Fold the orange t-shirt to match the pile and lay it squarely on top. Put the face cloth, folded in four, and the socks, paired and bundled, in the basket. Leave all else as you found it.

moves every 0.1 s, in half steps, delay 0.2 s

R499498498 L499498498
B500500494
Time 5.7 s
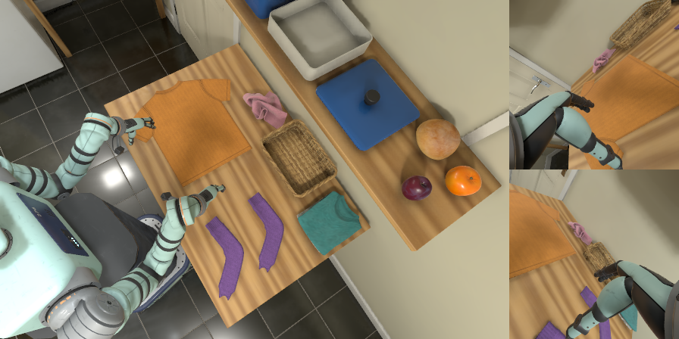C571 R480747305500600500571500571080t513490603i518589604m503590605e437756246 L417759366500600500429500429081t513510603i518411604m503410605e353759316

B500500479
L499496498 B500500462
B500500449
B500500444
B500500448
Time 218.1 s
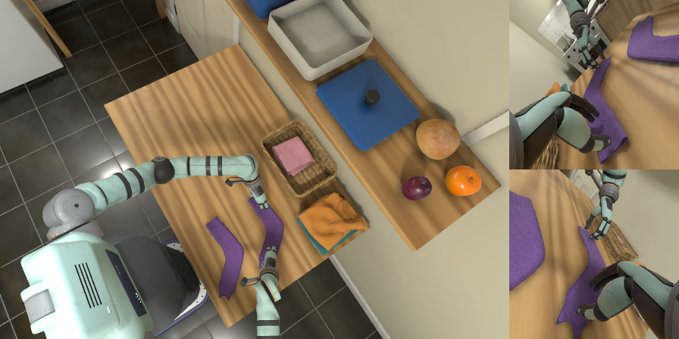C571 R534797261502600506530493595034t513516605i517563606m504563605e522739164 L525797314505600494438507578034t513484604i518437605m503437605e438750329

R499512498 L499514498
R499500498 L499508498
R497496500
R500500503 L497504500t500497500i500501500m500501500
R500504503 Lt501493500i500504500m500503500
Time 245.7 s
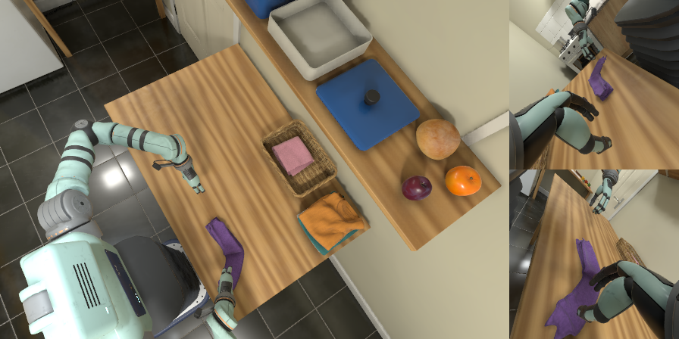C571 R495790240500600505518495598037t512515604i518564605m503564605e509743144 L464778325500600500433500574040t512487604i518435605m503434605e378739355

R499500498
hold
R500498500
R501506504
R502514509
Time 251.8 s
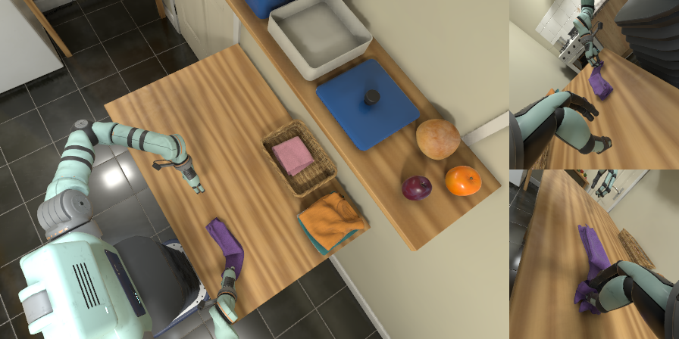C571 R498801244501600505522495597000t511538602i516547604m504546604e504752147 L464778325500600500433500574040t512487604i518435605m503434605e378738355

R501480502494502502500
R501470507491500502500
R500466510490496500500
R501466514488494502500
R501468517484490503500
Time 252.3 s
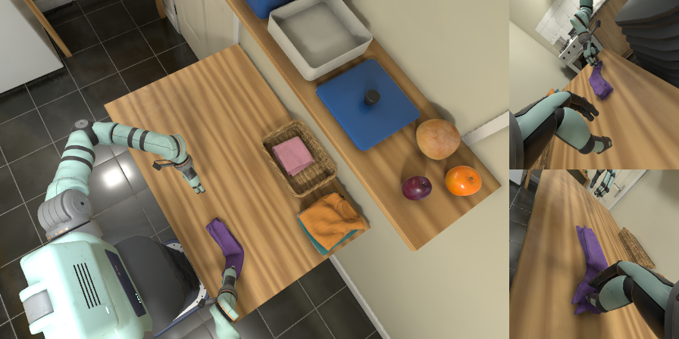C571 R498797245500600500521500598000t512538602i519547605m504547605e509750151 L464778325500600500433500574040t512487604i518435605m503434605e378738355

R502470522483488504500
R502472524483486504500
R501478520487490503500
R499486508
R498494501500498500500
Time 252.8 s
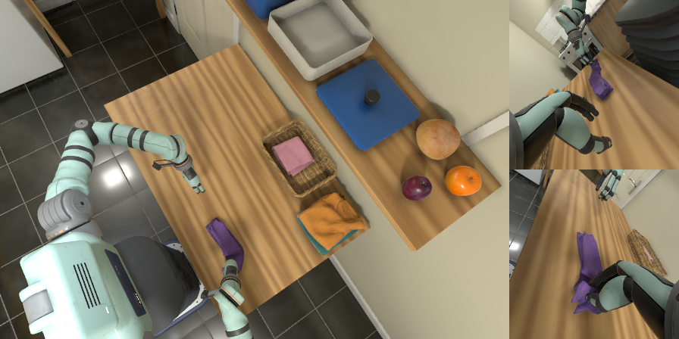C571 R499790250499599487512513598000t512538602i519547605m504547605e517746162 L464778325500600500433500574040t512487604i518435605m503434605e378738355

hold
R499498496500500500500
R498496504496494501500
R498492520489484499500
R497490528484478500500
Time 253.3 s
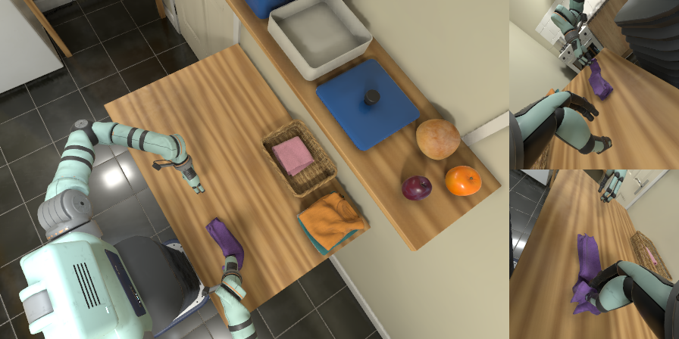C571 R499788251498599484510516598000t512538602i519547605m504547605e519744164 L464778325500600500432500574040t512487604i518435605m503434605e378738355

R495490529483476501500
R495492529483474498500
R494494528483474498500
R493496529483474498500
R493498529485476497500m500491496
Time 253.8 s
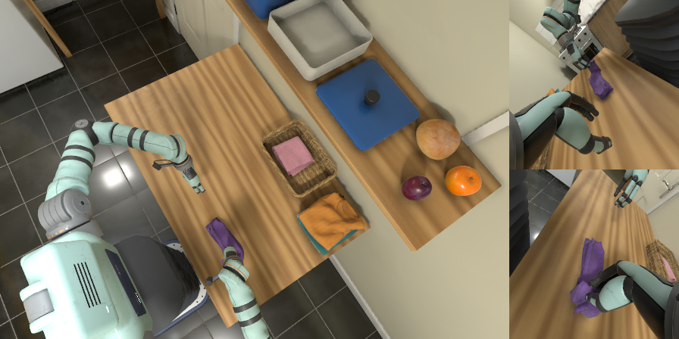C571 R498787258504596471490529595000t512538602i519547605m504547605e524741179 L464779325500600500433500574040t512487604i518435605m503434605e378738355

R493502529486476496500
R491506528485474494500
R490508526485474494500
R490508526485474494500i498482492
R490508526485476491500
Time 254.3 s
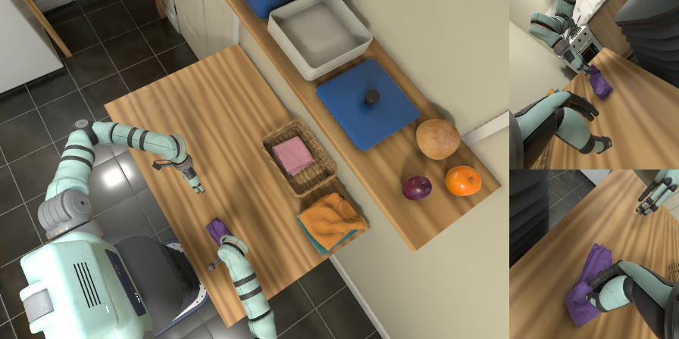C571 R497788266515590458470545584000t512538602i519547605m503546605e525738197 L464779325500600500433500574040t512487604i518435605m503434605e378738355

R489512527485476491500t504522489
R489516527485476491500
R487518526486476488500
R490514516490482490500t506523488i501481491m501491495
R494504505495492497500
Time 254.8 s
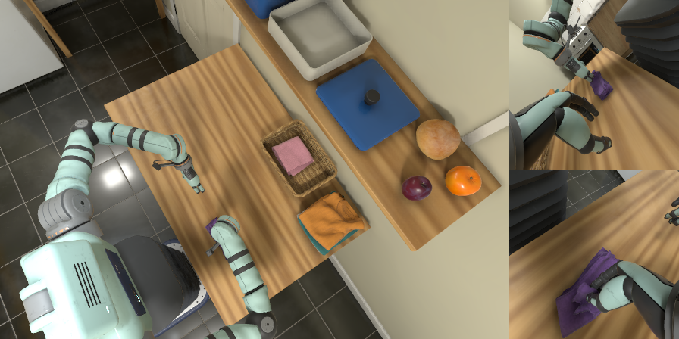C571 R495792274532581451455559567000t510538602i515548605m503546605e521736214 L464779325500600500433500574040t512487604i518435605m503434605e378738355

hold
hold
R500498497
hold
hold
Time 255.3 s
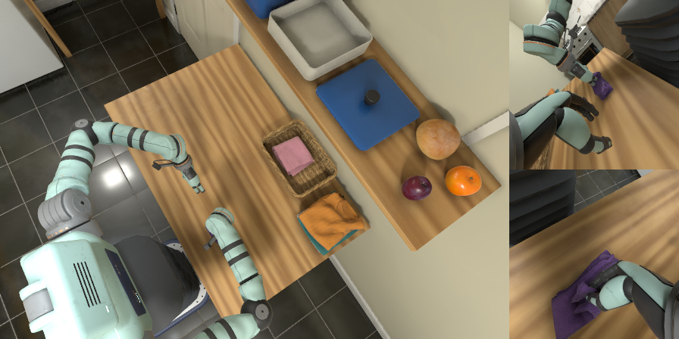C571 R494794276540576449452564560000t512538602i518548605m502546605e518736220 L464778325500600500433500574040t512487604i518435605m503434605e378738355

hold
hold
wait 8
R497500505507502502500
R496504514509504505500
R496502511512502508500t504516493i499485494m502494497e494524489
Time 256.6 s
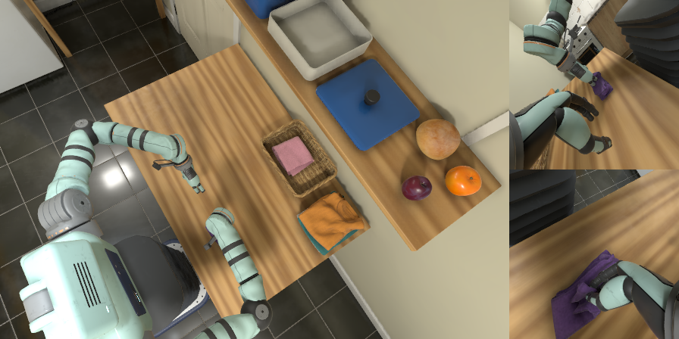C571 R494794277539577450452564561000t512538602i518548605m502546605e518736220 L464779325500600500433500574040t512487604i518435605m503434605e378738355

R495500507513500510500t502502499i499494498m502499499
R495500504513500510500t501489502i499504500m501506500
R495498504515500509500t501491502i499501500m500502500
R495498504517498512500t501486501i500507499m500508500
R495498504520498515500t500495500i500503500m500503500
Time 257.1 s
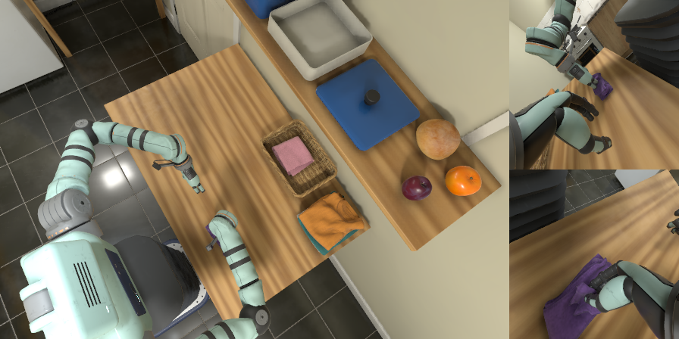C571 R492795280532585458448552568003t512533604i518549605m504549605e518741216 L464779325500600500433500574040t512487604i518435605m503434605e378738355

R495498504520498515500t500493500i500507500m500507500
R494500505520498515500t500498500i500503500m500502500
R494500505521498516500t500493500i500507500m500507500
R492500506523500515500t500498500i500502500m500502500
R489500509521500516500t500495500i500504500m500505500
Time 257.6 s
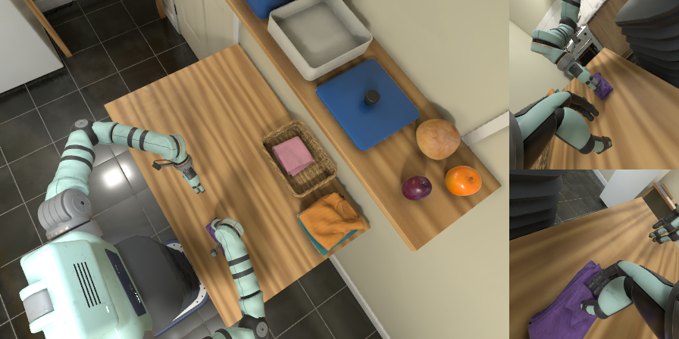C571 R490796282520595475441532575020t513523604i518556605m503556605e517747208 L464779325500600500433500574040t512487604i518435605m503434605e378738355

R489500509521500516500t500498500m500502500
R488500510520500515500t500497500i500503500m500503500
R486498511518500513500m500501500
R486498514514500512500
R485496517512500508500
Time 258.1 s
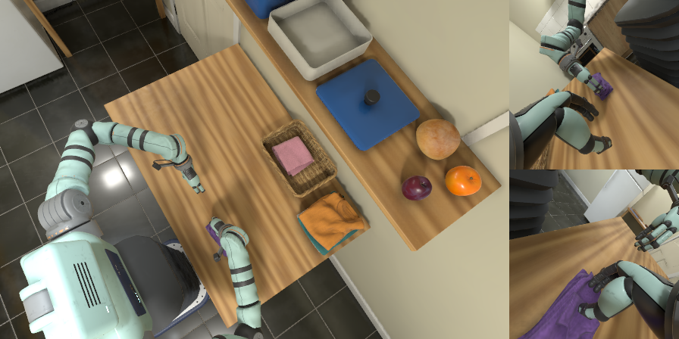C571 R487796286505600494438508578030t513518604i518561605m503561605e514755201 L464779325500600500433500574040t512487604i518435605m503434605e378738355

R483496517511500507500
R484496515511500507500
R491496508
hold
hold
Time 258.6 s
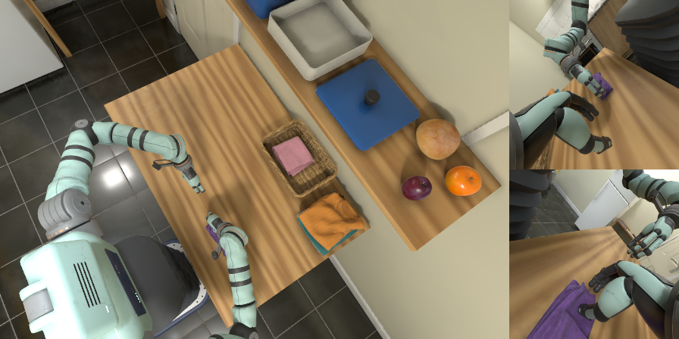C571 R483796291497600505438495578031t513517604i518562605m503561605e510759201 L464779325500600500433500574040t512487604i518435605m503434605e378738355

hold
R499498498
R497482500500502500500t500498500i500502500m500502500
R496454501498506501500e509486508
R501442492498510501500t500496500i500503500m500504500
R511446473500514500500
R525456457500518500500t500496500i500503500m500503500
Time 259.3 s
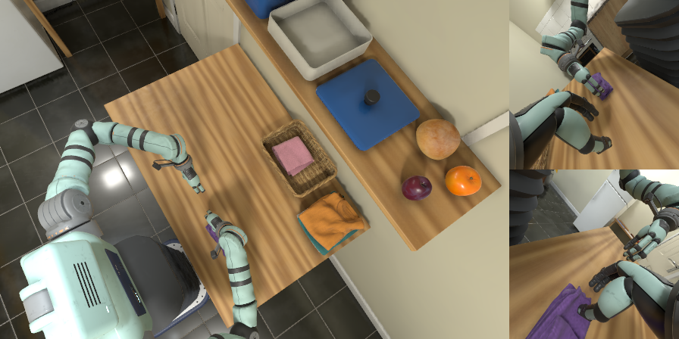C571 R482792292497600504440495580034t512516604i518563605m503563605e511758202 L464778325500600500433500574040t512487604i518435605m503434605e378738355

R531466449500516500500m500502500
R533478445500516500500t500497500i500504500m500503500
R533490442501520502500
R535500441501522502500t500497500i500504500m500504500e496506428
R535506441501522502500i500502500
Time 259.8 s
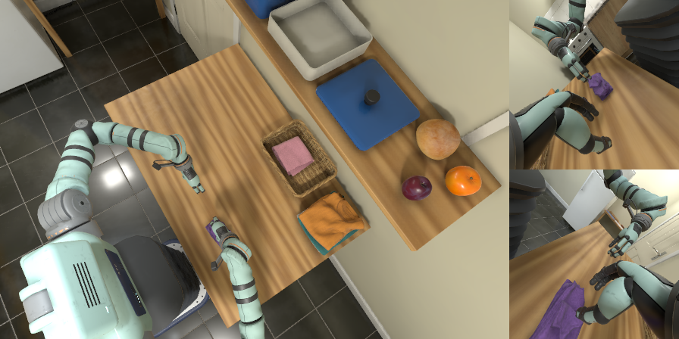C571 R489781281498600505453495588043t512512604i518567605m503567605e517753190 L464779325500600500433500574040t512487604i518435605m503434605e378738355

R533512442501522502500t500496500i500503500m500503500
R533518445503520500500
R525518457503514500500
R511508478
R502500496500502500500
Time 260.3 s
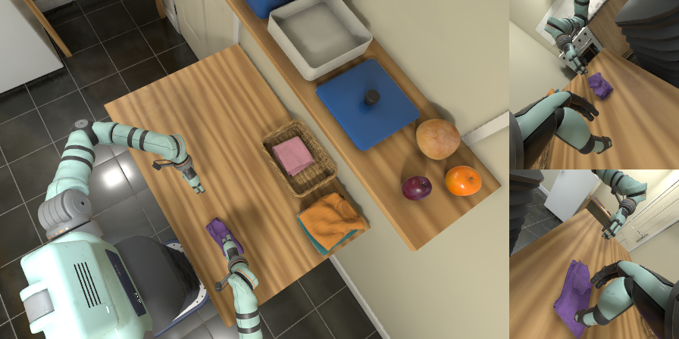C571 R499784266498600508472492596051t512507604i518571605m503571605e514754169 L464778325500600500432500574040t512487604i518435605m503434605e378738355

hold
hold
hold
R504510499503492500500t501501500i500499500
R508524501507482502500t501507500i500496500m500498500
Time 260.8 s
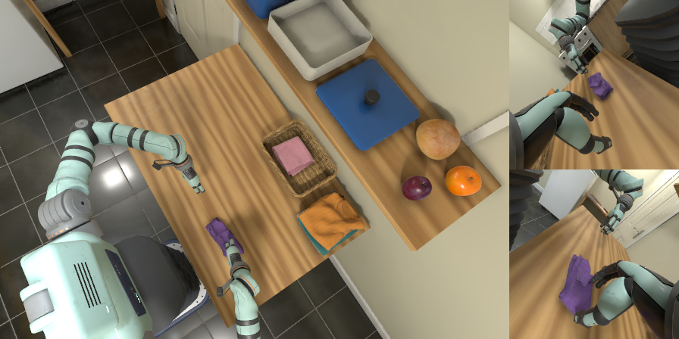C571 R500786263498600509475491596052t512507604i518572605m503572605e513755166 L464779325500600500433500574040t512487604i518435605m503434605e378739355

R508528501510478502500t500503500i500498500
R507526499508480501500t500505500i500497500
R506526501507482502500t501513498i500491499m500495499
R503528500505484503500t500501500i500499500m500499500
R500518500t500509499i500493500m500495500
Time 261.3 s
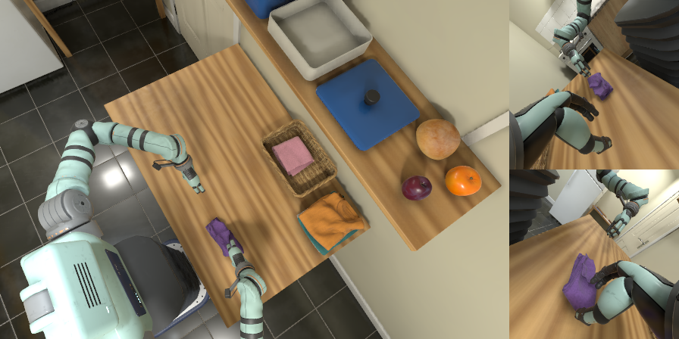C571 R502792264494599514460485590045t513512604i518568605m503570605e511757166 L464778325500600500433500574040t512487604i518435605m503434605e378739355

Rt499494501i500502501m500499501
Ri500502500
Rm500501500
R499498498
R500508500500498500500
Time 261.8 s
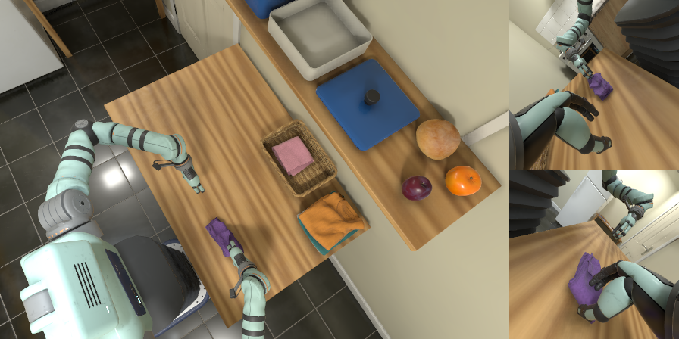C571 R503796264492598515455483588038t512515604i518565606m503566605e510758166 L464778325500600500433500574040t512487604i518435605m503434605e378738355

R500516500
R497518500
R497516500
hold
hold
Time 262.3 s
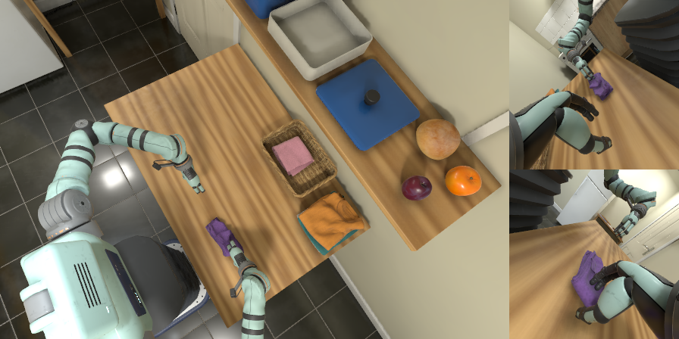C571 R503799265492598515455483587042t512512605i518567605m503567605e509759167 L464779325500600500433500574040t512487604i518435605m503434605e378739355

hold
Rt501500500
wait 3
R497500500t500502500i500499500m500499500
R496500501t501509499i500494500m500497500
R497500503t501517497i500489499m500495499
R497500503t502526494i499484497m500491498
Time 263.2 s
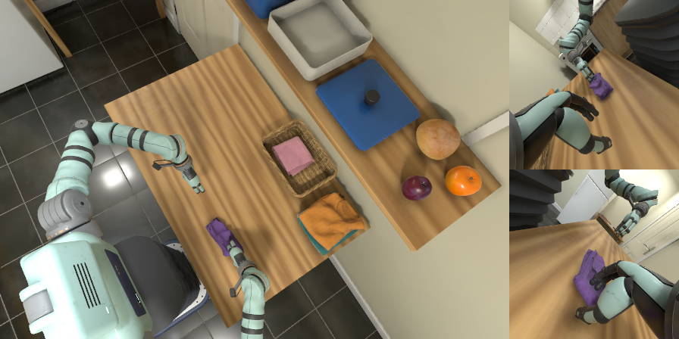C571 R503800265492599515455483587042t513512604i518567605m503567605e509760167 L464778325500600500433500574040t512487604i518435605m503434605e378739355

R495498504i499486496m500491498
Rt501513496i500489497m500492499
R497498503t501509497i500491498m500493499
R497498503t500505499i500493499
R497500503t501510496i500490497m500495499
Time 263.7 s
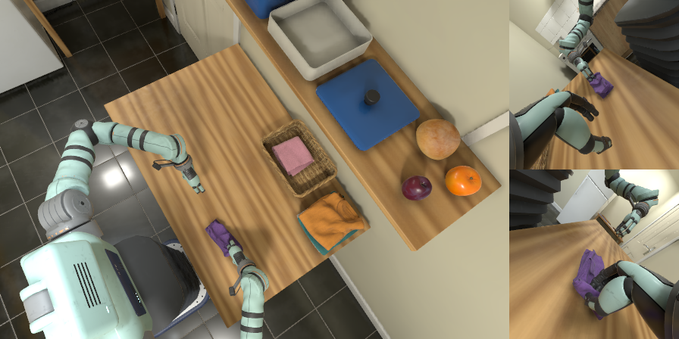C571 R502800266492599515455483587006t514536600i517552603m503556603e509760168 L464778325500600500433500574040t512487604i518435605m503434605e378739355

R495500504t501508498i500491498
R495500504t501511496i500489497m500495500
R497500503
R497500503t502517492i499485494m501493498
R495500504t501516493
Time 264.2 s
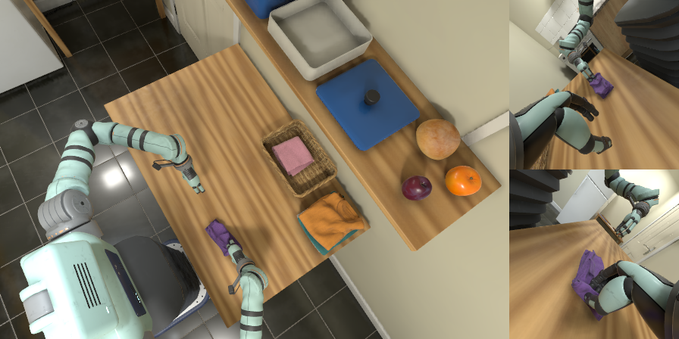C571 R501800267492598515455483587002t514536601i518550604m503551603e509761169 L464778325500600500433500574040t512487604i518435605m503434605e378739355

R497500505t502518491i499484493m501493497
R498500504t502519491
R497500503m500493497
R497500503
R497500503t501520490i497483493m500492497
